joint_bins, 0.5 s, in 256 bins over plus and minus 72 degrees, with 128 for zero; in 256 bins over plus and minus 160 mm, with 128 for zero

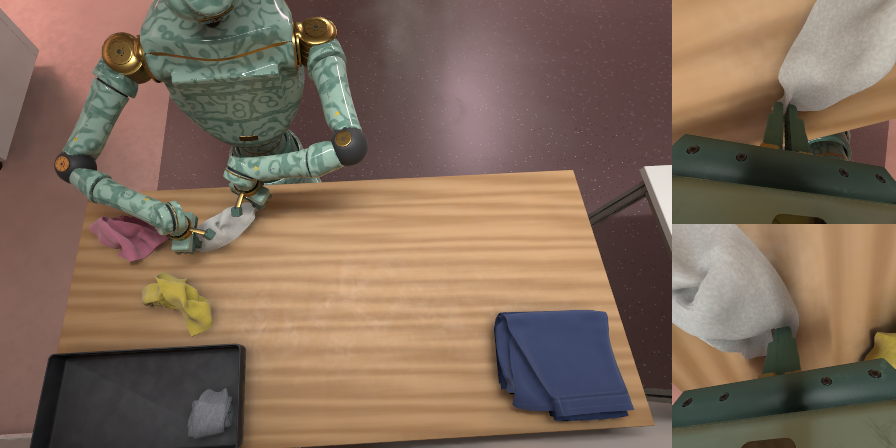R joints 73 39 -79 102 -145 106 -58, 480 -176 18, 1 0 -100, 100 -8 1, 0. L joints 98 14 -109 111 107 -86 88, 379 14 42, 0 0 -100, -57 -82 0, 5. Torso joints 279. Base. Camera 882 211 1108, -36 3 -93, 10 99 0

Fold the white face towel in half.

128 128 128 127 128 128 128 3 128 128 128 128 129 128 127 0 128 128 128 128
